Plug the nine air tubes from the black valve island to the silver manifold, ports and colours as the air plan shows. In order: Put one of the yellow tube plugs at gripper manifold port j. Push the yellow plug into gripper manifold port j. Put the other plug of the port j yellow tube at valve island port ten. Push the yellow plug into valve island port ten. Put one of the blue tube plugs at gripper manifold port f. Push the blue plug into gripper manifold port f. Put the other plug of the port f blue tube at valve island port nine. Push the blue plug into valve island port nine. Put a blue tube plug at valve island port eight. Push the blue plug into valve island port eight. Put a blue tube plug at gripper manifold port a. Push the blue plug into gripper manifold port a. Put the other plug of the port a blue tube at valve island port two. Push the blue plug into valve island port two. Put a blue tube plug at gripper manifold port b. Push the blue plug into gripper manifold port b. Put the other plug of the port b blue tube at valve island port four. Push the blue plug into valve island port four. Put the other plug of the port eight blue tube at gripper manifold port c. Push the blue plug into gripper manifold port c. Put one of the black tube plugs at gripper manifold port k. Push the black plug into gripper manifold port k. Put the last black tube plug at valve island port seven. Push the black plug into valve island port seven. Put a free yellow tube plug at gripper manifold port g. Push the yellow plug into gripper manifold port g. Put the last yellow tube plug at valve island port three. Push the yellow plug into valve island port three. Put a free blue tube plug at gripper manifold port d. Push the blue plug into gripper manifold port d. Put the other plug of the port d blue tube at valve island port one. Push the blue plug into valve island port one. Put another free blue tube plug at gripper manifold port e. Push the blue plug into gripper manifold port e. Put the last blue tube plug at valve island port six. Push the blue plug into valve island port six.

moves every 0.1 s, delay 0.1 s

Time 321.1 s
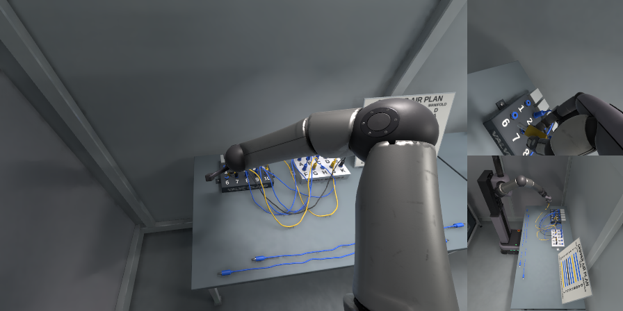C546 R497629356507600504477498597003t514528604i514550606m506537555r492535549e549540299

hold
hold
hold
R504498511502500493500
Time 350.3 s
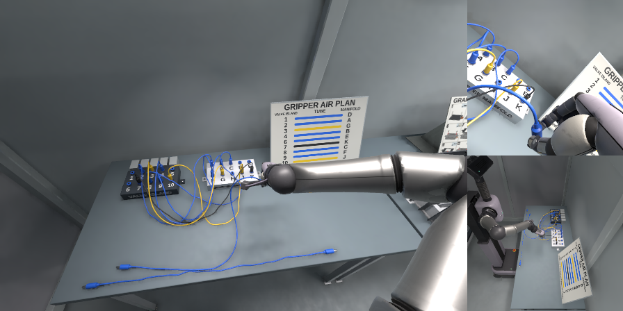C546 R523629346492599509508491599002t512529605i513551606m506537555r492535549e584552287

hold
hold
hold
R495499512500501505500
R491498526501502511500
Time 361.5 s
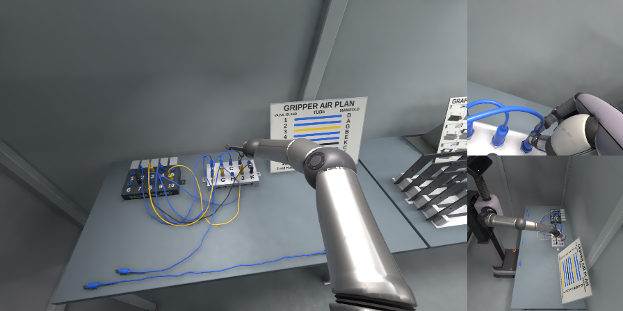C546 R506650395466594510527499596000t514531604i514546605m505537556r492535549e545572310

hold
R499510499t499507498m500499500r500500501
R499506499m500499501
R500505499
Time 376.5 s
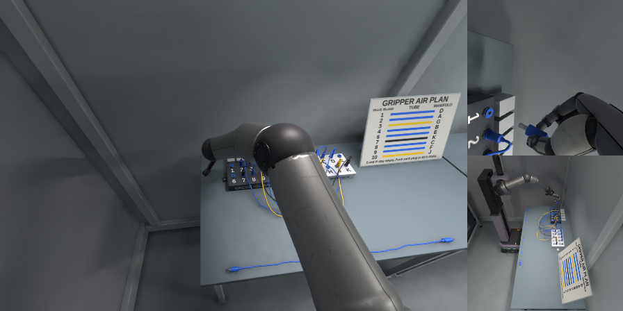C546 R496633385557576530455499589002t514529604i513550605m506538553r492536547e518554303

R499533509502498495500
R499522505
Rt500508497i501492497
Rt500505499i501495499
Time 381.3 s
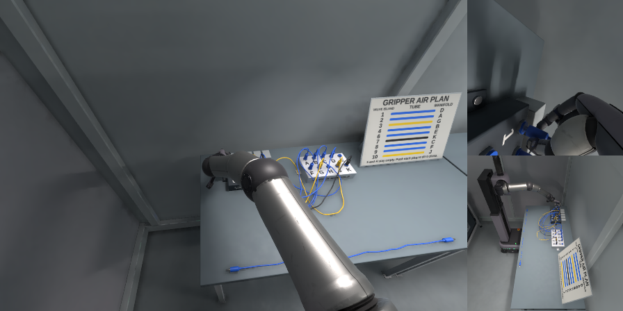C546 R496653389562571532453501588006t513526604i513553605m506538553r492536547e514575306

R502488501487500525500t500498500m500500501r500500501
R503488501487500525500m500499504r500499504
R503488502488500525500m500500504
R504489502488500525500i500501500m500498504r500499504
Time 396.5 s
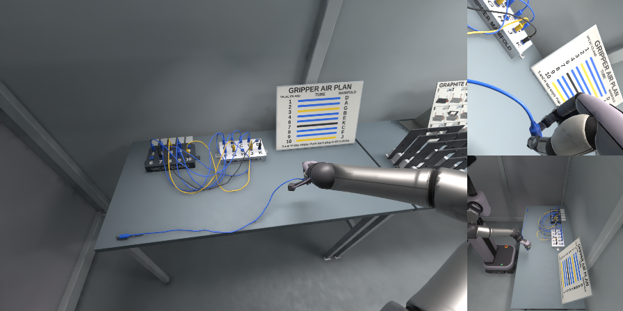C546 R563637356517598508505490599003t512528605i513551606m506537555r492536549e593555277

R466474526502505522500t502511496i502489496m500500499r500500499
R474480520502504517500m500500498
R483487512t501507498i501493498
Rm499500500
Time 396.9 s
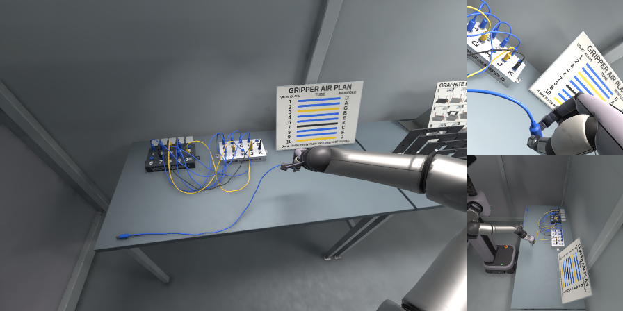C546 R553630364495599510513490599002t513529605i513550606m506537554r492536548e590554281

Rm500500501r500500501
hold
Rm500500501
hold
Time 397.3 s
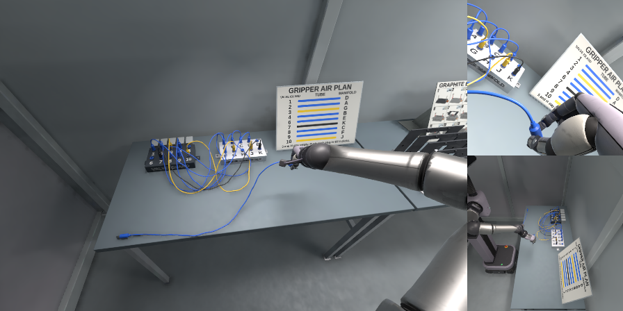C546 R552629365494599511513490599003t513529605i513551606m506537554r492536549e590554281

B504499500
B514496500
B529492500
B544488500
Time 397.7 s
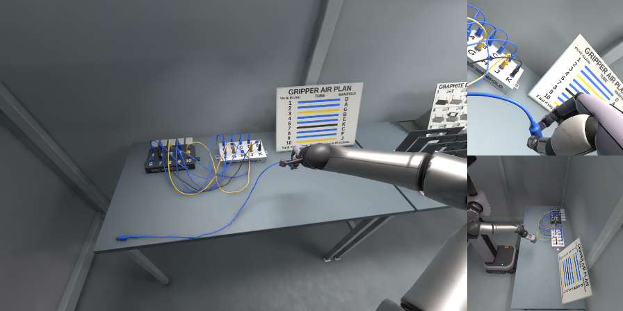C545 R552629365494599511513489599003t513529605i513551606m505537555r492536549e590554282

B553485500
B556484500
B554484500
B546487500
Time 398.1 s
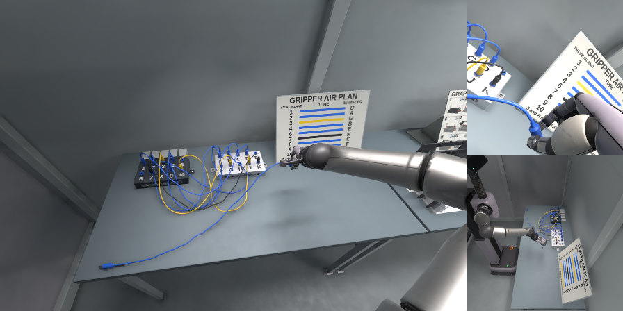C546 R552630364494599511513490599003t513529605i513551606m505537555r492536549e589554277

B533491500
B517495500
hold
hold
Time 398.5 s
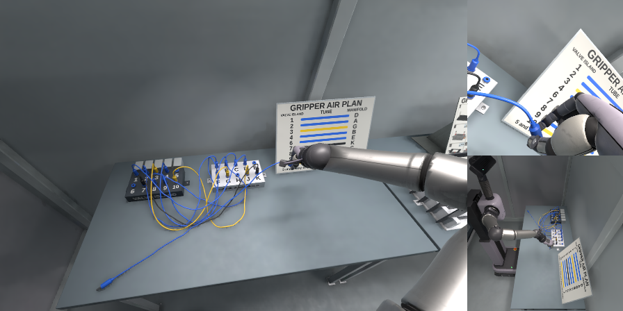C546 R552630363494599510513490599003t513529605i513551606m505537555r492536549e590553279

hold
hold
hold
hold
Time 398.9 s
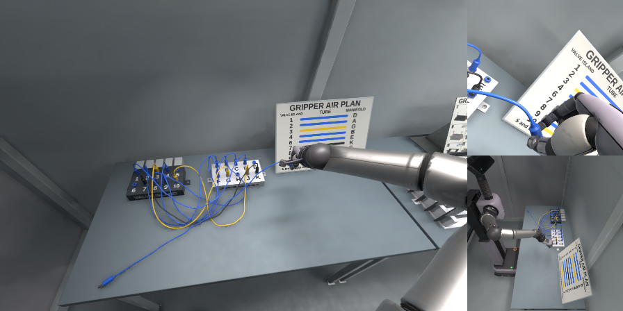C546 R552629364494599511513490599003t513529605i513551606m505537555r492536549e590554281

hold
hold
hold
hold
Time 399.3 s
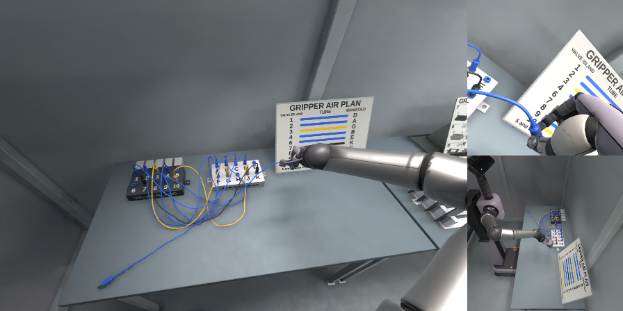C546 R552629365494599511513490599003t513529605i513551606m505537555r492536549e590554281

hold
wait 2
R489499509501502507500
R478498520502503514500
R468498530502505521500
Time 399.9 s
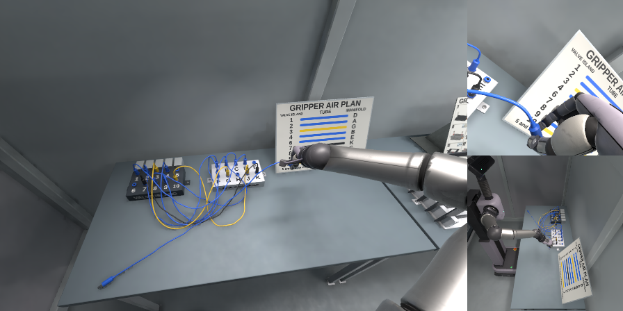C546 R551629365493599511513490599003t513529605i513551606m505537555r492536549e590554281

R463498534503505524500t502509498i501492498
R462498536503506526500t502510497i501491497
R461498536503506527500t501511497i501489497m500500499r500500499
R462499535503506527500t501512496i501488496
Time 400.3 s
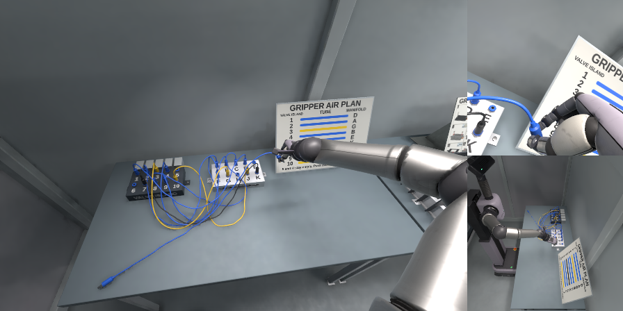C546 R540629376468594515522492597002t513529605i513551606m505537555r492536549e583557290

R463501535503506527500t501513495i502487495m500500498
R466509533503506525500t502514495i502486495r500500499
R471518530503506523500
R478529524503505518500
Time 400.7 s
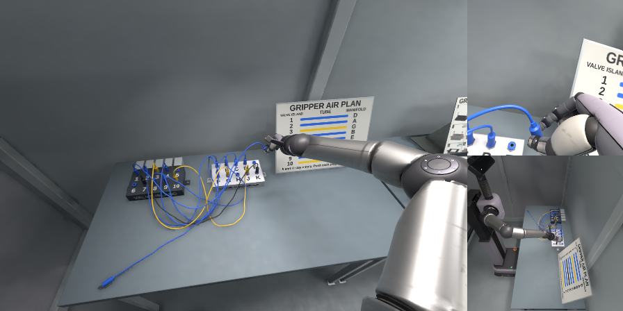C546 R529629386447583519528496596002t513529605i513550606m505537553r492536548e578561295

R485536519502504513500
R492538513501502508500
R496533509501501505500
R498523504501501503500t502512496i502488496
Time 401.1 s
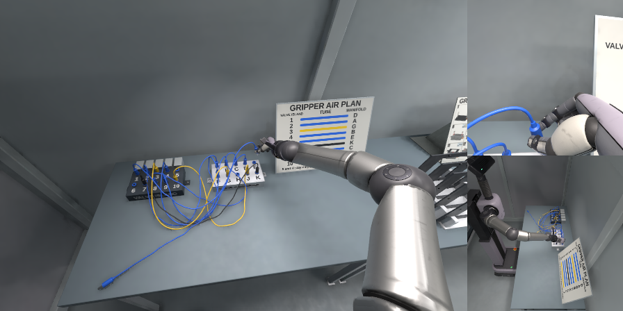C546 R523640393435572523533500594002t513529605i513550606m505537553r492536547e572576301

Rt501508498i501492498
R500504500t501507498i501493498m500500501
Rr500500501
Rm500500502
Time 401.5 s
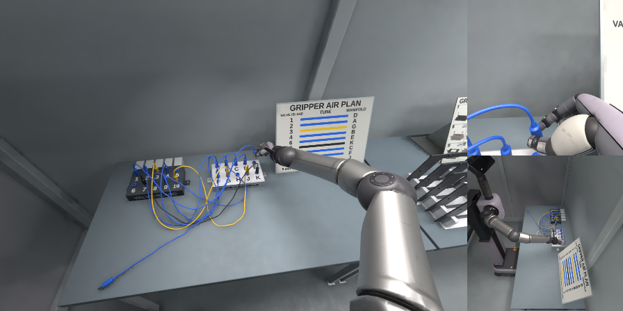C546 R523644394433571524534500594002t513529605i513551606m505537553r492536547e572580301

Rr500500502
R499499499501500501500
R499500498503500507500
R500501498505500515500
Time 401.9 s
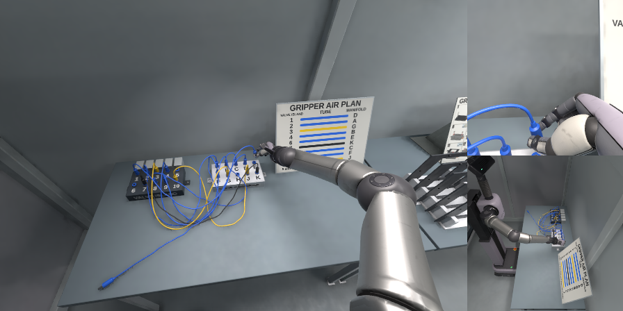C546 R523644394433570524534500594002t513529605i513551606m505537555r492536549e572580301

R500503497507500521500
R502503497508500522500
R502502498507500517500
Rt501509497i501491497
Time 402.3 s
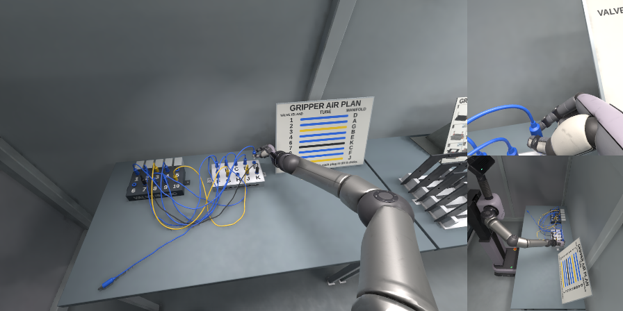C546 R522645394421554528533500594002t513529605i513551606m505537555r492536549e575590297

R501499499t501507498i501493498
R500499499501500502500
hold
hold
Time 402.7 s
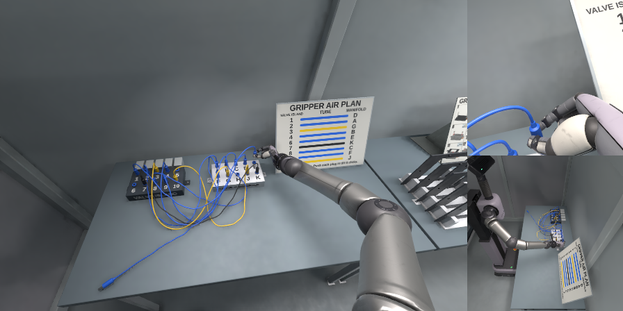C546 R523645394418548530534500594002t513529605i513551606m505537555r492536549e576595295

R499499499
hold
hold
hold
R498498498
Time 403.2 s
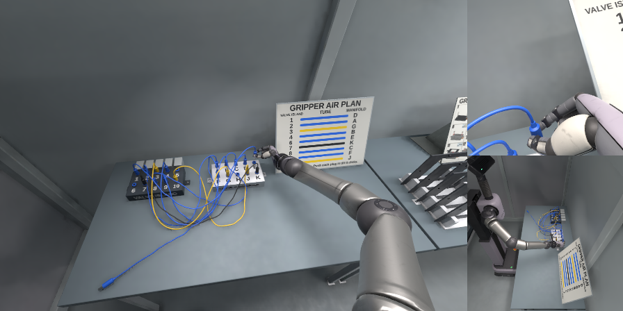C546 R523645394417548530534500594002t513529605i513551606m505537555r492536549e576595295

hold
hold
hold
hold
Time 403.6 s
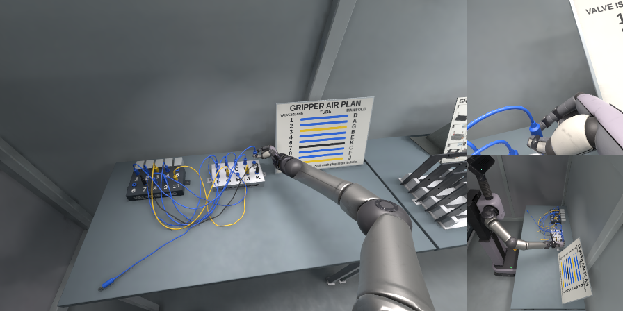C546 R522644393417548530534500594002t513529605i513551606m505537555r492536549e576595295

hold
R500509500499500500500
R500516500498500499500
R500517500
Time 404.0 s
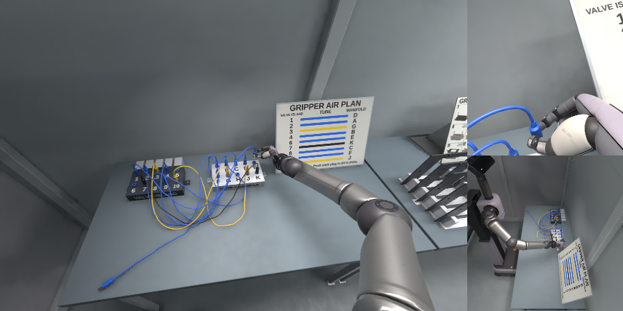C546 R523645393417548530534500594002t513529605i513551606m505537555r492536549e576595295

hold
hold
hold
hold
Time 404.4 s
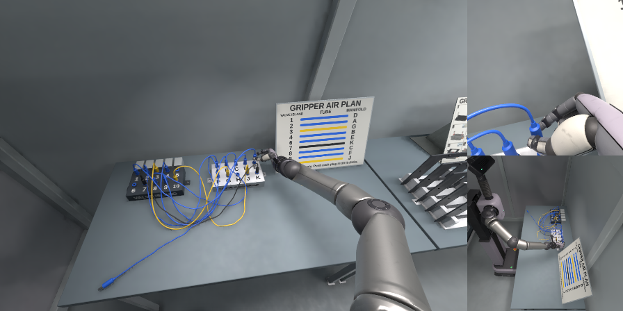C546 R523649394418549529534501594002t513529605i513551606m505537555r492536549e574597296

hold
R499500499
hold
R499501499
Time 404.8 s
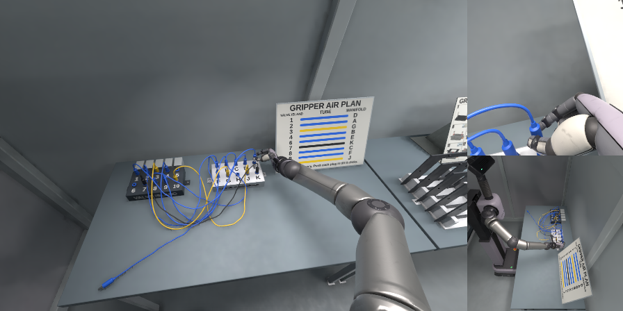C546 R523649394418549529534501594002t513529605i513551606m505537555r492536549e574597296

hold
R499501499
R499502499
R499503499
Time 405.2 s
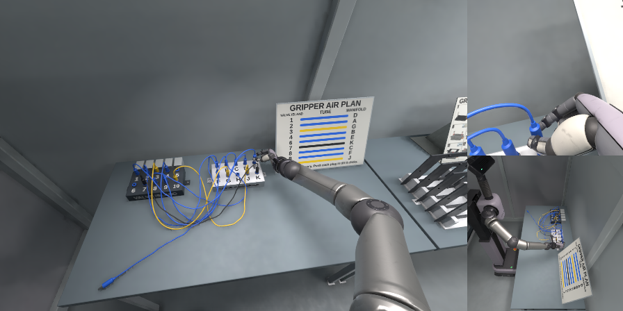C546 R523650394418549529534501594002t513529605i513551606m505537555r492536549e574597296

R499504499
R499505499
R499505499
R499505499
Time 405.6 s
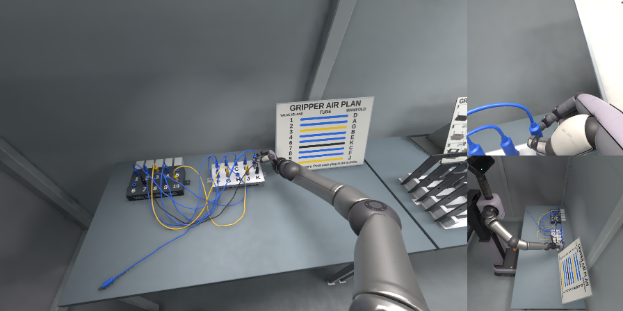C546 R523651394418549529534501594002t513529605i513551606m505537555r492536549e573598296

Rt500509497i501491497
Rt500510497i502490497r500500499
Rt500511496i502489496m500500499
Rt500512496i502487496r500500498
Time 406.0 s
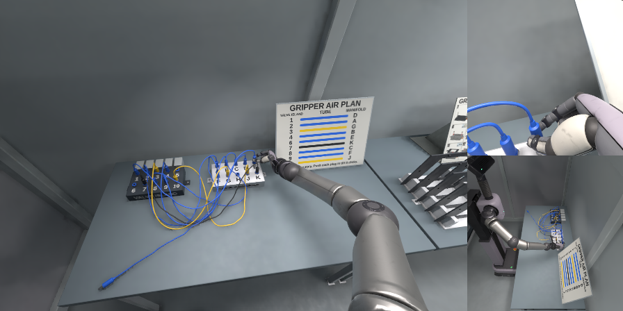C546 R523652394418549529534501594002t513529605i513551606m505537555r492536549e573599296

Rt500514495i502486495m500500498
Rt500517494i502483494
Rt501522491i504478490
R500502499t501523490i504477489
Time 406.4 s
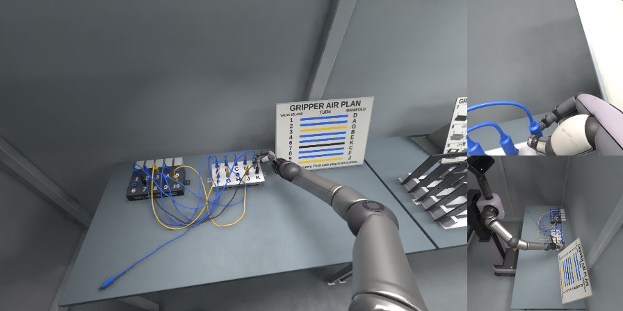C546 R523652394418549529534501594002t513529604i513550606m505537553r492536547e573599296

R500503499
R500505499
R500506499
R500507499
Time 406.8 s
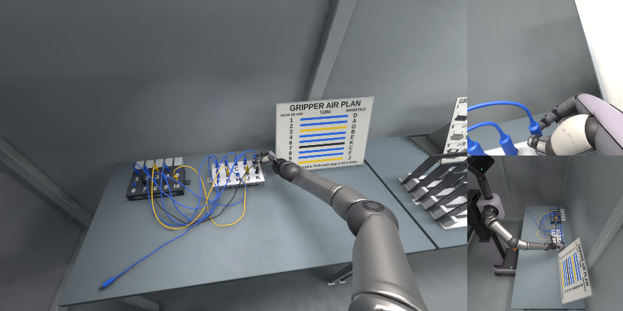C546 R523652394418549529534501594001t513530604i514550606m505537553r492536547e573599296

hold
hold
hold
R500502500t501517493i502482493
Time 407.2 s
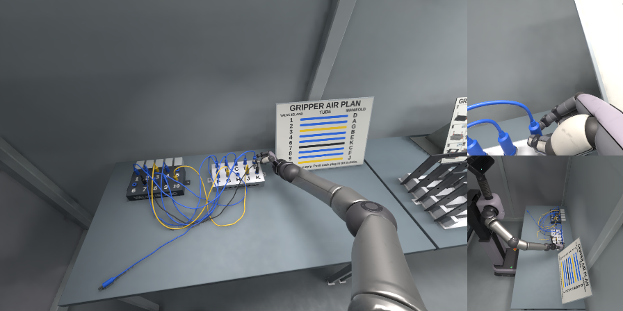C546 R523653394418549529534501594001t514530604i514550606m505537553r492536547e572599297

R499499500499500499500t500506498i500494498
R498496500497500492500t500499500i500501500
R497494500495500485500t500498500i501502500
R496491500493500479500t500497500i501503500
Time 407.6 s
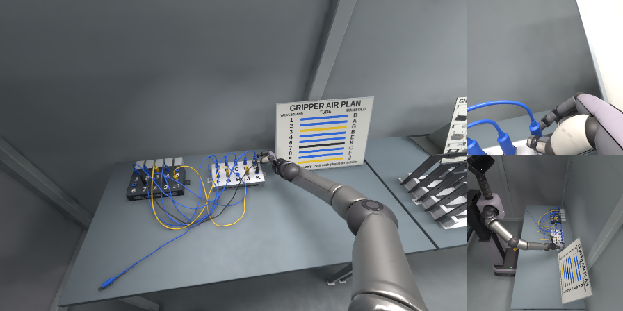C546 R523653394419552528534501594004t514528604i514551606m505537553r492536547e572598296

R496489500492500476500t500496500i500503500
R496489500492500475500t500497500i500503500e480446521
R498489500491500474500m500499504r500499503e472444521
R498490500491500474500i499500500m500500505r500498505
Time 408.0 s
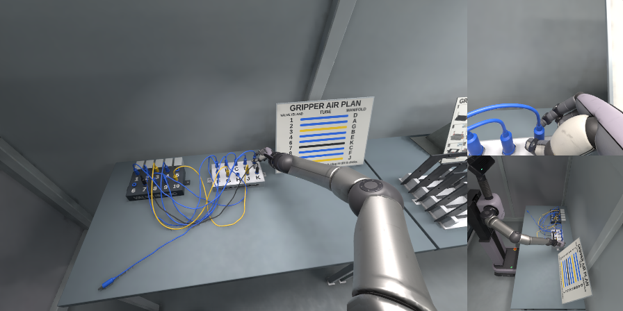C546 R522651394434571523533501594009t513524604i514555606m505537553r492536547e570586301

R499489501491500473500t499500500m500500505r500498505
R499489501492500473500m500500503r500499505
R499488502492500474500m500500502
R499491500494501481500m500500502r500500503
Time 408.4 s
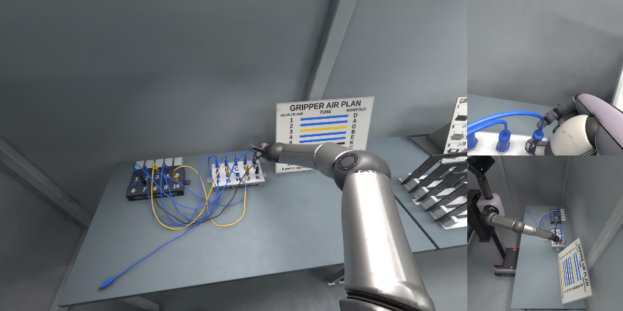C546 R522649394456588515533500594009t513524604i513555606m505537558r492533553e558570307

Rm500500502
R499498498498500495500m500500502
Rm500500502
Rm500500502
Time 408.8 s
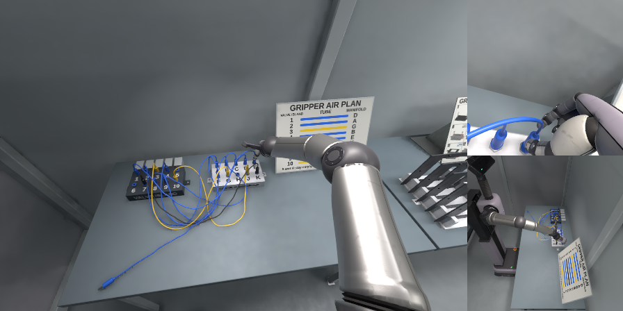C546 R522648394468594512533500594009t513524604i513555606m505537561r492534556e551566308

hold
hold
Rt500504500i500494500
Rt500505500i500493500
R499499498t500505500
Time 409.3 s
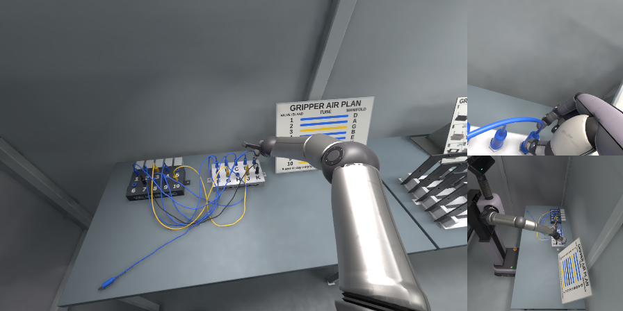C546 R522648394468594511533500594004t513527605i513551606m505536562r492534556e551566308

Rt500501500i500496499
Rt500505499i501494498r500500499
Rt500502500i500500499r500501500
R499500499t500501500i500499500
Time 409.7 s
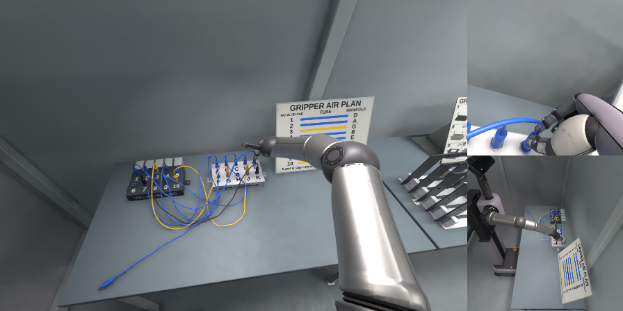C546 R522648394468594511533500594000t513530604i514547605m505537562r492534555e551566308

R499501499t501505498i501494498m500500499r500500499
R499503499t501510496i502489496m500500497r500500497
R498509499i502489496
R498514499m500500497
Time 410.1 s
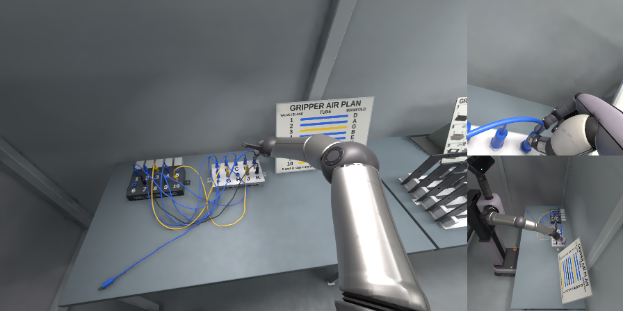C546 R522648394468594512534500594000t513531604i514545605m505537560r492534553e551566308

R498517499t501511497i502489496m500500497r500500498
R499519499t501510497r500500498
R499519499t500506499i501494498m500500497r500500498
Ri500494498r500501498
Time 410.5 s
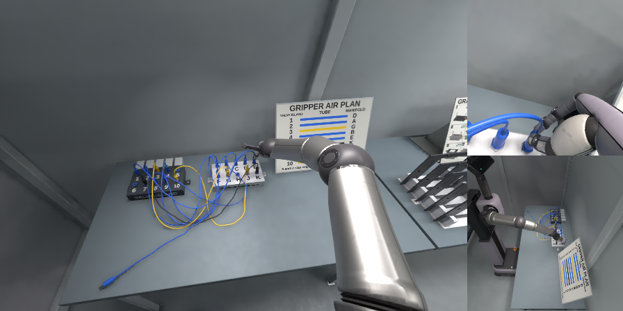C546 R522649396467594513534498594000t514530604i515545605m505537557r492534551e551568310

R499514499
R499510499
R498506499
hold
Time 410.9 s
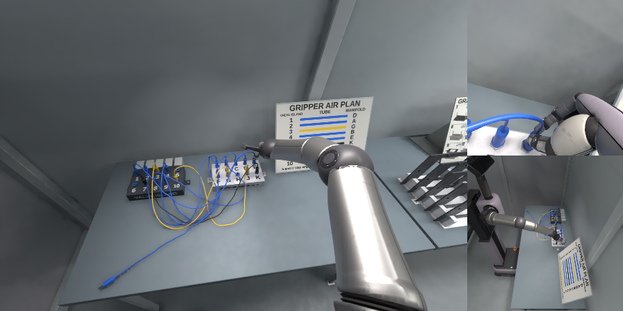C546 R522650395467594513534499594000t514530604i514545605m505537555r492535549e550568309

Rm500500501
hold
R498506499m500501500
hold
Rt500506498i501494498m500500499r500500499
R498503499t499503499i500498499m500500501r500500501
R499498499t499497500i499505500m500501503r500499504
R500488498t499493500i499509500m500499506r500498506
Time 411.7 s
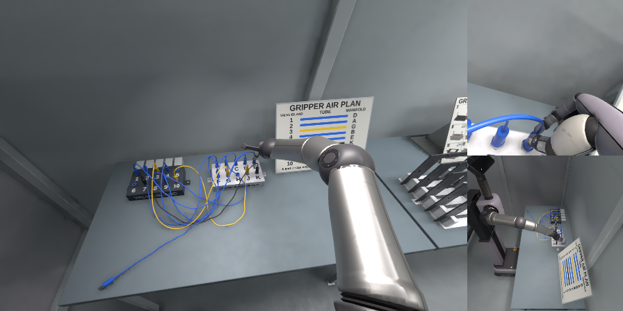C546 R522650395468594512534499594000t513530604i514546605m506537556r492535550e551568309

R503476497t499493500i499510500m500499505r500499505
R507459496500495502500
R508447492499491504500m500500502
R503448479499485507500i500501500
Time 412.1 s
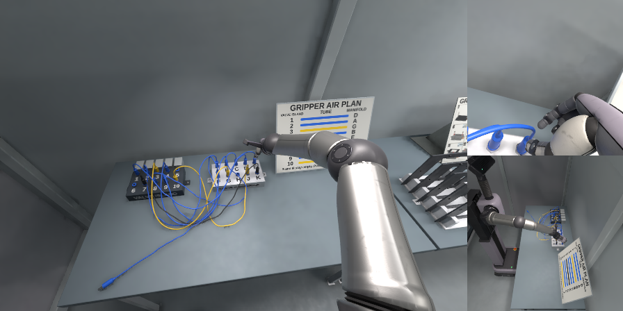C546 R523643393467594511532500595010t512523604i513556605m506536561r492534555e553564307

R494457464499482508500
R484472448499481508500
R476483437499481508500
R472491431498481508500e530479475
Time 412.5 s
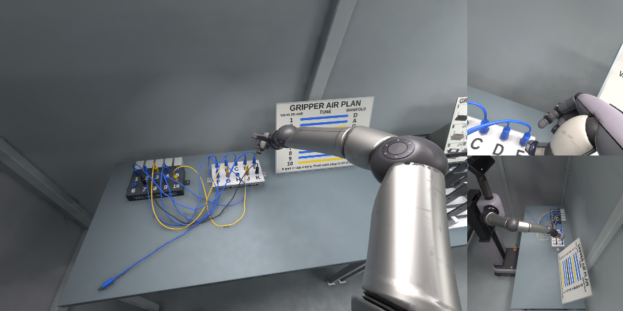C546 R521630381458591502513503599011t512523604i513556605m506537563r492534555e569555299

R470496429498482508500e525482477
R471497430498483508500
R472498432498484507500
R474499438498485507500
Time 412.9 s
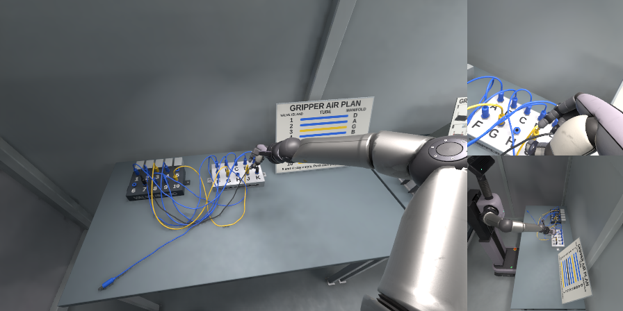C546 R514629363452588494496505600011t512523604i513556605m506537563r492534555e575551294

R477499446498487506500
R484500462
R490500478
hold
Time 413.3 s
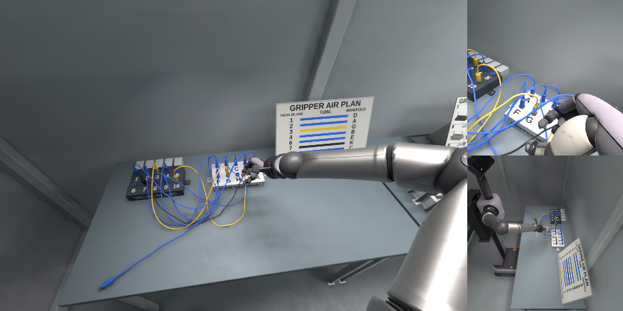C546 R507628348448585487484505599011t512523604i513556605m506537563r492534555e581550289

hold
hold
R499500499500499500500
hold
hold
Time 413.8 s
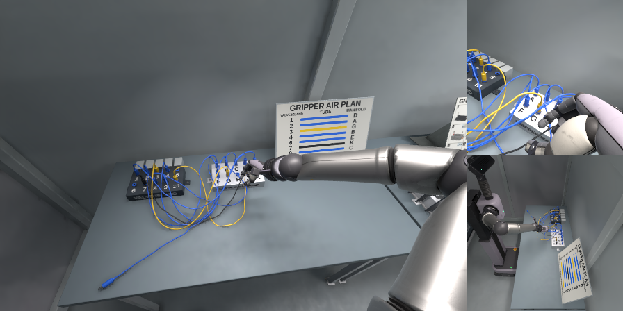C546 R507628346448584486482506598011t512523604i513556605m506537563r492534555e582551288

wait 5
R499500499
hold
hold
hold
hold
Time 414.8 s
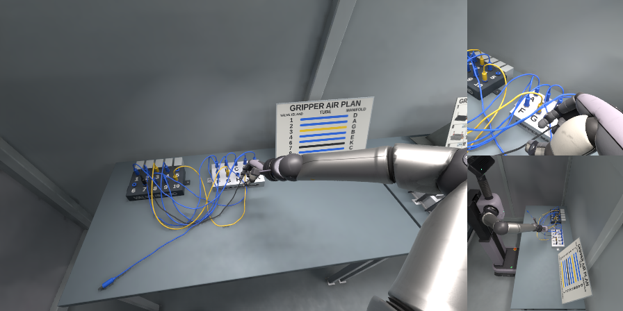C546 R507628346448584486482506598011t512523604i513556605m506537563r492534555e581550288

B500506500
B500517500
B500531500
B500543500
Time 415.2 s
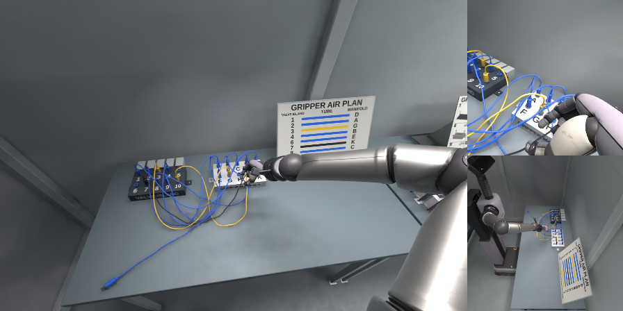C546 R506628346448584485482506598011t512523604i513556605m506537563r492534555e581550288

B499553500
R498500499 B499560501
B500565501
B500568500
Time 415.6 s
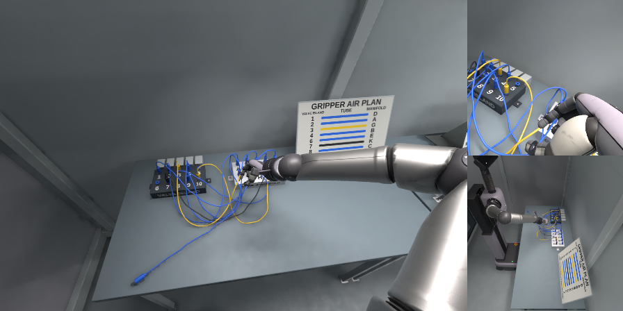C546 R506628346448584485482506598011t512523604i513556605m506537563r492534555e584550289

B500568500
B499565500
B500559500
B500551500
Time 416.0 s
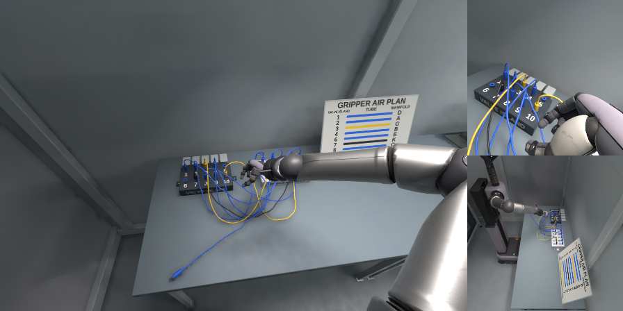C546 R507629346448584486482506598011t512523604i513556605m506537563r492534555e585550289

B500541501
B499530501
B500517500
hold
